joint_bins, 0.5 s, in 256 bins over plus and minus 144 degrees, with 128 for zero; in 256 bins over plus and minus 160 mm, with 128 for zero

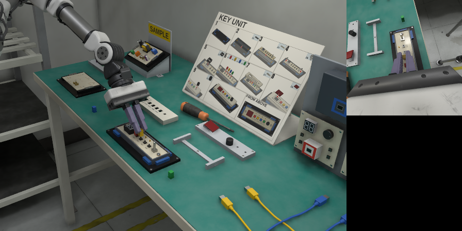R joints -59 101 114 135 73 24 35, 565 -170 59, 0 -70 -72, -100 0 1, 10. Torso joints 640. Base. Camera 101 -936 602, 52 70 -49, 81 -59 2

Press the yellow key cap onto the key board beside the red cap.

129 128 129 127 129 127 128 0 128 128 128 128
